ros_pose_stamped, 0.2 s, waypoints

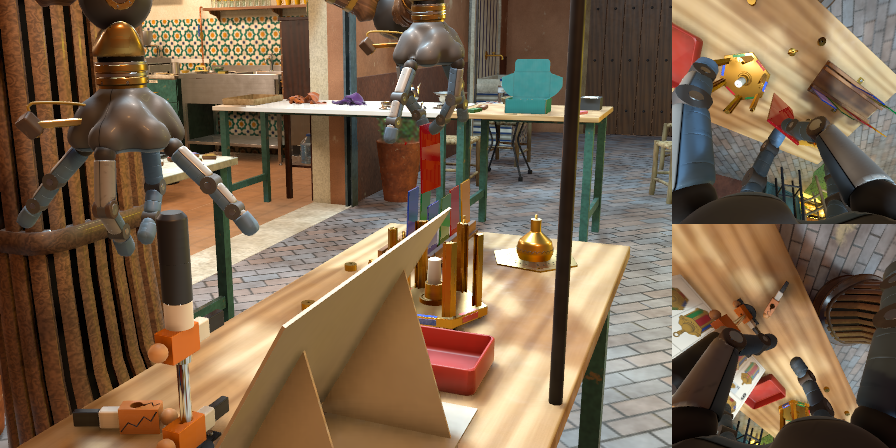R 416 -427 238, 0 0 -100, -25 97 0, 35, tips 0 -27 179, 146 0 157, 0 27 179, -146 0 158. L 585 174 312, 0 6 -100, -97 24 2, 0, tips 0 8 178, 120 0 175, 0 -9 178, -117 0 177. Base. Camera 1033 -1124 474, -43 87 -24, 90 44 -2
right_pose: {position: {x: 0.4161, y: -0.4272, z: 0.2380}, orientation: {x: -0.127, y: 0.992, z: -0.001, w: 0.000}}
right_gripper: {position: 0.0345}
right_thumb: {thumb_x: 0.0000, thumb_y: -0.0271, thumb_z: 0.1787}
right_index: {index_x: 0.1459, index_y: 0.0000, index_z: 0.1575}
right_middle: {middle_x: 0.0002, middle_y: 0.0271, middle_z: 0.1790}
right_ring: {ring_x: -0.1458, ring_y: 0.0000, ring_z: 0.1576}
left_pose: {position: {x: 0.5854, y: 0.1743, z: 0.3118}, orientation: {x: -0.617, y: 0.786, z: 0.024, w: 0.019}}
left_gripper: {position: 0.0000}
left_thumb: {thumb_x: 0.0000, thumb_y: 0.0080, thumb_z: 0.1777}
left_index: {index_x: 0.1199, index_y: 0.0000, index_z: 0.1755}
left_middle: {middle_x: 0.0000, middle_y: -0.0088, middle_z: 0.1780}
left_ring: {ring_x: -0.1167, ring_y: 0.0000, ring_z: 0.1768}
base: {forward: 0.0000, left: 0.0000, turn_left: 0.000}

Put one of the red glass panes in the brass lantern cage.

right_pose: {position: {x: 0.4163, y: -0.4274, z: 0.2379}, orientation: {x: -0.127, y: 0.992, z: 0.000, w: 0.001}}
right_gripper: {position: 0.0344}
right_thumb: {thumb_x: 0.0000, thumb_y: -0.0266, thumb_z: 0.1788}
right_index: {index_x: 0.1457, index_y: 0.0000, index_z: 0.1576}
right_middle: {middle_x: 0.0002, middle_y: 0.0266, middle_z: 0.1782}
right_ring: {ring_x: -0.1462, ring_y: 0.0000, ring_z: 0.1575}
left_pose: {position: {x: 0.6249, y: 0.1201, z: 0.3171}, orientation: {x: -0.597, y: 0.802, z: 0.020, w: 0.028}}
left_gripper: {position: 0.0001}
left_thumb: {thumb_x: 0.0000, thumb_y: -0.0147, thumb_z: 0.1620}
left_index: {index_x: 0.1169, index_y: 0.0000, index_z: 0.1769}
left_middle: {middle_x: 0.0000, middle_y: 0.0241, middle_z: 0.1531}
left_ring: {ring_x: -0.1156, ring_y: 0.0000, ring_z: 0.1773}
